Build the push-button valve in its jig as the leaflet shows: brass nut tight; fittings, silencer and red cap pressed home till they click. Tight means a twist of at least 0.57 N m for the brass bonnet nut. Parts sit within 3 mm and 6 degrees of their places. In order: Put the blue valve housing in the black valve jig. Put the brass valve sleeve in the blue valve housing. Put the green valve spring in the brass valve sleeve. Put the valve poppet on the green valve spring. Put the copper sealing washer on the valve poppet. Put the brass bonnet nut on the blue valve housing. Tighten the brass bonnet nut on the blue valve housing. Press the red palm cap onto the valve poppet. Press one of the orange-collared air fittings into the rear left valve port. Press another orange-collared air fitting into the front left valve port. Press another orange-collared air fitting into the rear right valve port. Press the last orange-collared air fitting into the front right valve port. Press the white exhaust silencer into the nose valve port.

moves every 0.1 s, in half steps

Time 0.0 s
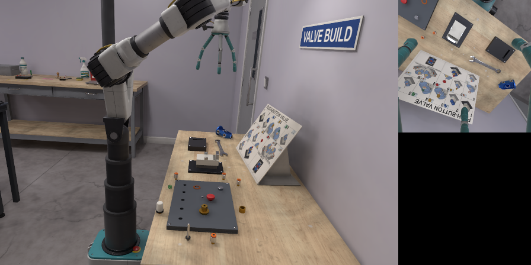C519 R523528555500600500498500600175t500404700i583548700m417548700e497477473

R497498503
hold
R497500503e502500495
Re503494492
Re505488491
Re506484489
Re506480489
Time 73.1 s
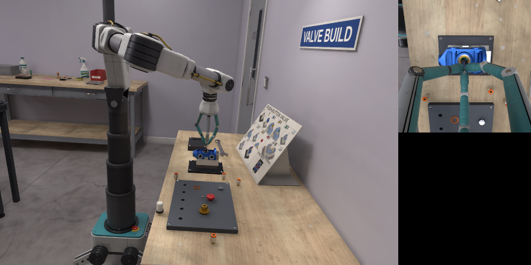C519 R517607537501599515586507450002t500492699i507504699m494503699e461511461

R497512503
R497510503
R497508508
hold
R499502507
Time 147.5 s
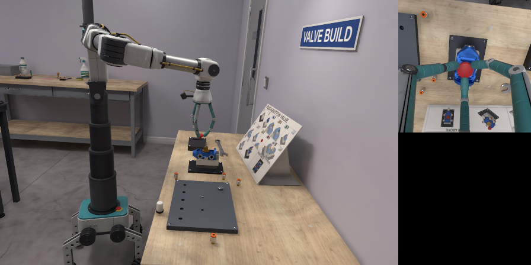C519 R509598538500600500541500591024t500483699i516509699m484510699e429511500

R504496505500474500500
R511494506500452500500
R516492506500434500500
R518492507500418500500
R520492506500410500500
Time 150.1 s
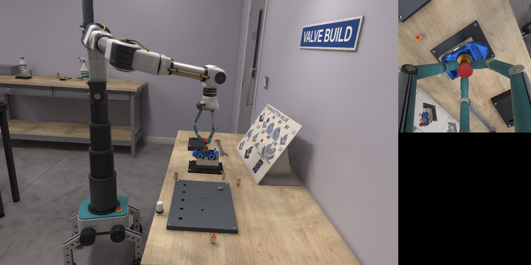C519 R517605539500600500453500588024t500482699i516509699m484509699e435516505

R496510502
R496510502
R496512502t500510497i486493495m513493496
R496516502t500511496i484492494m514492495
R498516501t500513496i483491494m516491494
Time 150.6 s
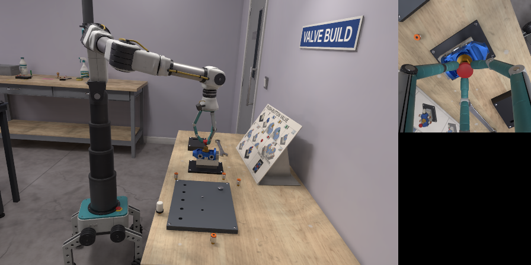C519 R517606540501600500453500588024t500483698i516509698m484509699e435516505

hold
R496514502498500501500
R498498501500500500500t500512497
hold
R498500501500500500500
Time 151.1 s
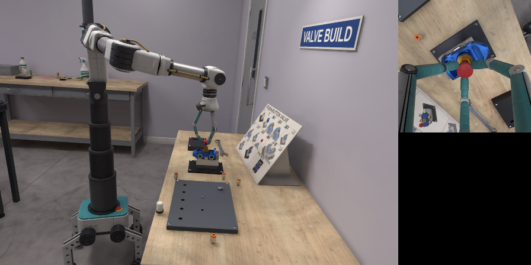C519 R517606540500600500453500588024t500483699i516509698m484509698e436516505

hold
hold
hold
R495500502
R493500503t500509497i487493496m512493496
Rt500503499i496498499m504498499
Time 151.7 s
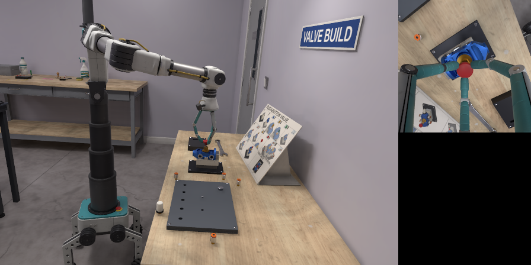C519 R516606540501600500453500589024t500482699i516509699m484509699e435516505

Rt500499500i501500500m499500500
Rt500499500i501501500m499501500
Rt500498500i501501500m499501500
R496498502t500498500i502501500m498501500
Rt500494500i505503500m495503500
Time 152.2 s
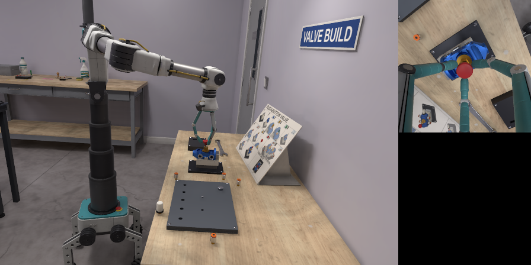C519 R516607540500600500453500588031t500479699i519510699m481511699e435516505

Rt500494500
hold
Rt500498501i501501501
Ri501501501m499501501
hold
R496494502
R498478501
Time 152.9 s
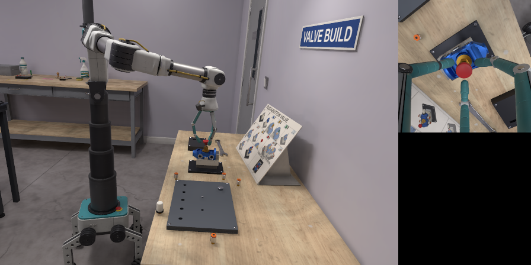C519 R516606540500600500453500588042t500473700i524513700m476514700e435516505

R504464494499502498500t500504500i497498500m503498500
R523476468496510491500t500506500i495497500m505497500
R544502441493518484500t500501500i499500500m501499500
R564532413491526475500t500505498i493496498m507496498
R578550398492532471500t500501500i499499500m502499500
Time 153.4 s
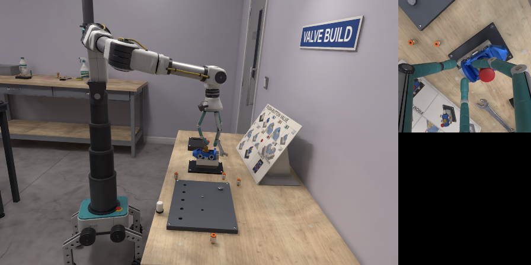C519 R525606529509599496463507593029t500479699i518510699m482510699e434515504

R583560390492534466500
R584562389493534464500t500499501
R580562393494530466500
R574562404494524472500
R556560429496516480500
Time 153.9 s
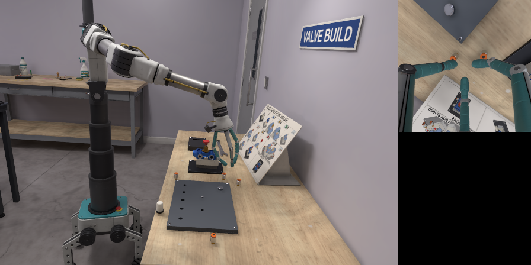C519 R543619507528595489486516598030t500478700i519510700m482511700e437521507

R540552456497510488500
R520534480
hold
R500502500
hold
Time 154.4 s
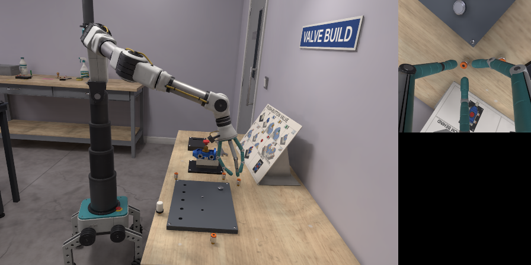C519 R548625502531594487490517598030t500478700i519510700m482511700e440525510

R497498503499500498500
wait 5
R496494502
hold
hold
hold
R503512501
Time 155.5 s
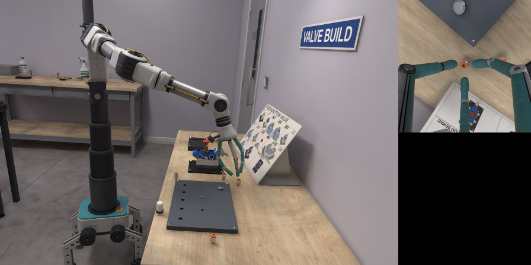C519 R548625503532594487490517598030t500478700i519510700m482511700e440525510

R509530500
R511542500
R511540500
R506526499
hold
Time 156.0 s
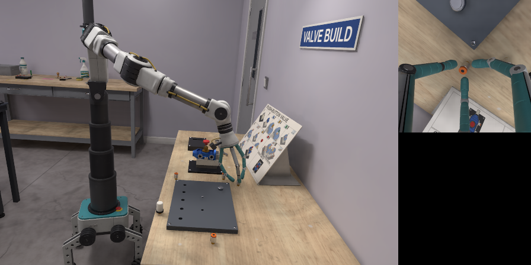C519 R550632502531594487490517598030t500478700i519510700m482511700e443530515

hold
Rt500503500i497499500m503498500
Rt500505500i495498500m505497500
Rt500505500i495498500
Rt500505500i495497500m505497500
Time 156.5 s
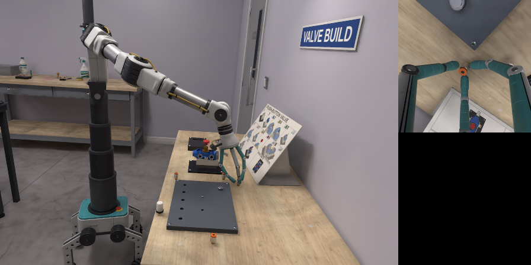C519 R550633502532594487490517598021t500483700i514509700m486508700e443530515

Rt500505500i496497500m505497500
Rt500505500i496497500m505497500
Rt500501500i495497500m501500500
Rt500505498i495497498m506496497
Rt500509496i490494495m511493495
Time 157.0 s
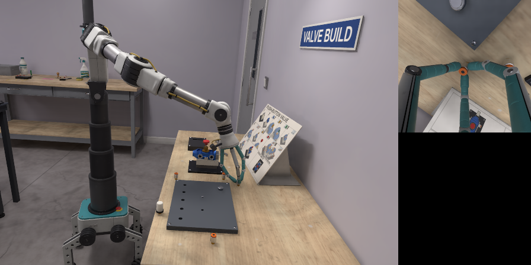C519 R550633502532594487490517598014t500486700i511506700m489507700e443530515

Rt500507497i493496496m509495496
Rt500506498m508495497
hold
hold
R497476503
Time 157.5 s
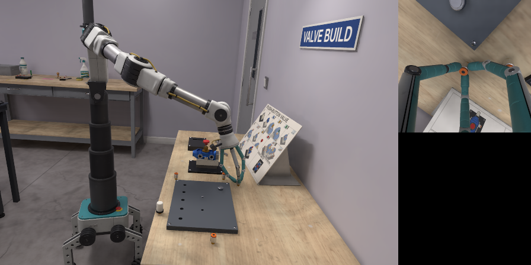C519 R550633502532594487490517598013t500487699i511506699m490507699e443530515

R495458509496496502500
R490444522486488504500
R484442542474476509500
R475444563457462517500
R471444583446450526500
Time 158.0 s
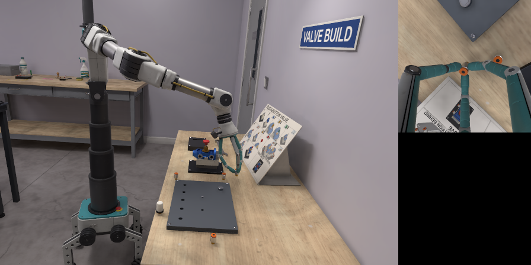C519 R548623508529593476474532591013t500487699i511506699m490507699e443525513

R468446591437442532500t500507498i491495497m509493497e541472530
R467448593434440538500t500508498i490495496m510492496
R467454595432440545500i489494496
R467460593432442549500
R467466593435444557500i490494496
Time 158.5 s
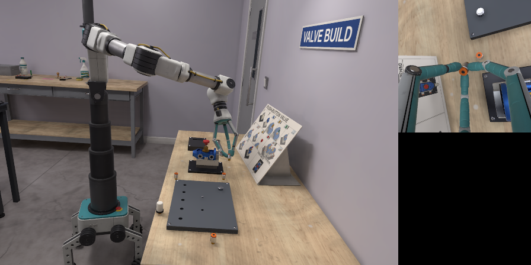C519 R541614525520582446430551550012t500487699i510506699m489506700e452520521

R467470593438448562500
R467472593439450566500
R468472592441454570500
R468478592443458573500
R465490594447464578500t500506498i494496498m507494497e562512656
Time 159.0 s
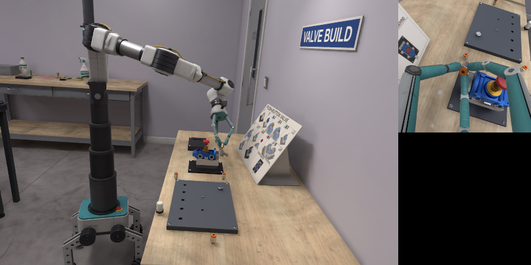C519 R534608542509560421402519504013t500487699i510506699m489506700e467522543

R464514597448468582500e551530676
R463536599450472581500e534548697
R463560590457478576500e509580699
R466574576462484569500t500507498i492495497m509494496
R469570544472490556500i491495497m510493496
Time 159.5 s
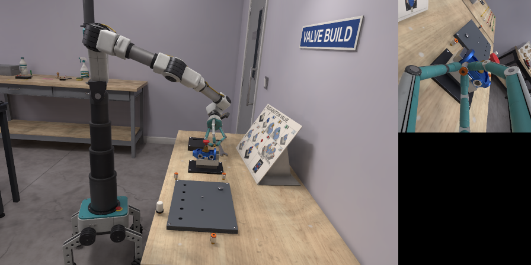C519 R527617559497533406407464490013t500487699i511506699m489506699e473533582

R475554507483494536500t500508497i490494496m511493495
R484532483491496519500
R491514480
Rm510493496
hold
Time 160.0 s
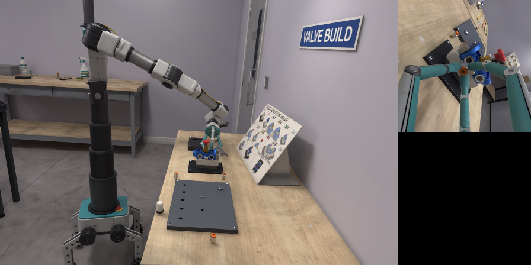C519 R524622557495527404413452490012t500487699i510506699m490506699e469543593

R496498500
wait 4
R496496500
hold
hold
Rt500507498i492495497m508493497
Rt500506499i493496498m506494498
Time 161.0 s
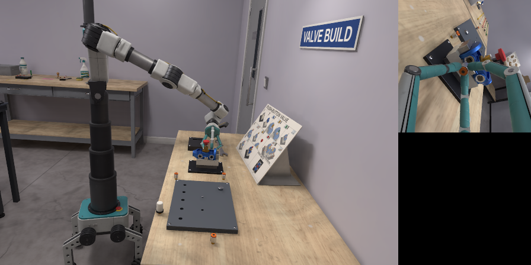C519 R524623557496527404413452490012t500487699i510506699m490506699e469543593

Ri493496497
Rm507495497
R495494498m508495497
R496494495
R496494491
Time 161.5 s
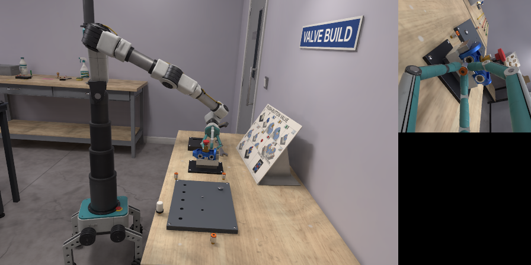C519 R524622557496527404413452490013t500486700i510506699m489506700e469543592

R496494491
R496494491497498499500
R494494492
R495494489
R494494487i494496498
